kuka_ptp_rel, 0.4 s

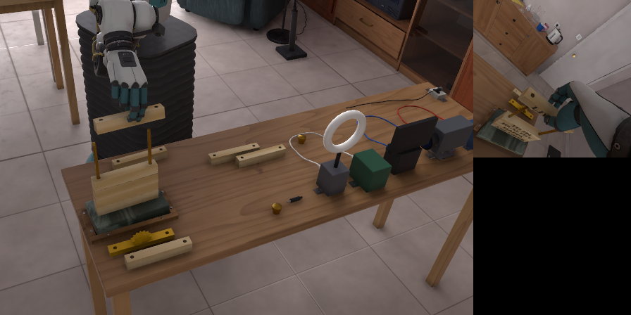R joints 75 35 76 10 -95 -3, 611 -557 300, 10 -22 -97, 92 -34 18, 19, tips 14 32 126, 22 66 125, 3 66 124, -10 40 66, -21 39 60. Torso joints 209. Base. Camera 1364 -1164 968, -46 62 -63, 76 64 8

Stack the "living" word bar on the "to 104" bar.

PTP_REL {A1 4.18, A2 0.43, A3 -8.73, A4 -0.18, A5 1.63, A6 -3.98}
GRIP(4.4)
